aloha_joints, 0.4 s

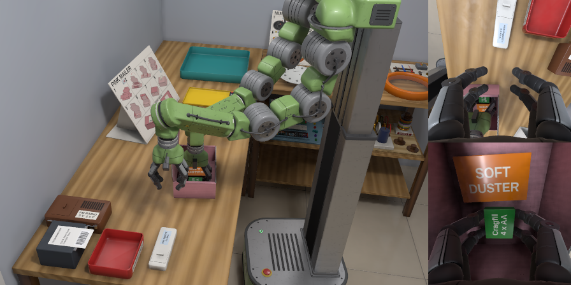R joints -42 26 20 41 147 105 10, 469 156 18, 0 0 -100, -100 1 0, 47, tips 18 -31 146, 18 32 146, -18 30 146, -18 -32 147. L joints 18 9 54 49 122 145 -78, 546 352 178, 0 0 -100, 100 -3 0, 42, tips 18 29 147, 18 -29 147, -18 -29 146, -18 28 147. Torso joints 758. Base. Camera 441 1423 1070, -2 -82 -57, -100 1 3
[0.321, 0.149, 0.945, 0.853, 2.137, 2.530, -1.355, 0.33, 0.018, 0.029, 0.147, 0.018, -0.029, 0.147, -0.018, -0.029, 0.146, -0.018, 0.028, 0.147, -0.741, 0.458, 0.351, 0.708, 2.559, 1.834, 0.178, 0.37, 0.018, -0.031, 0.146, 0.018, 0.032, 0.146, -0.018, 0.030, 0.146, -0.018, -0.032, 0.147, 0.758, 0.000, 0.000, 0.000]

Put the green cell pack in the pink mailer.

[0.320, 0.150, 0.944, 0.852, 2.137, 2.529, -1.354, 0.34, 0.018, 0.029, 0.147, 0.018, -0.029, 0.147, -0.018, -0.030, 0.146, -0.018, 0.028, 0.147, -0.736, 0.451, 0.353, 0.712, 2.559, 1.835, 0.173, 0.25, 0.018, -0.020, 0.144, 0.018, 0.015, 0.142, -0.018, 0.014, 0.142, -0.018, -0.015, 0.143, 0.758, 0.000, 0.000, 0.000]
